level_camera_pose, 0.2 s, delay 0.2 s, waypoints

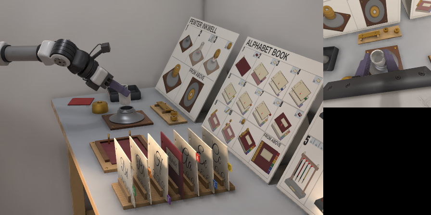R -134 457 1612, 73 62 28, 36 1 -93, 35. Base. Camera 556, -1 30 95, 100 3 0
R466614653573562528536501407035 B500500500

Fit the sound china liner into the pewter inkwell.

R467615652573562528536501407030 B499500500
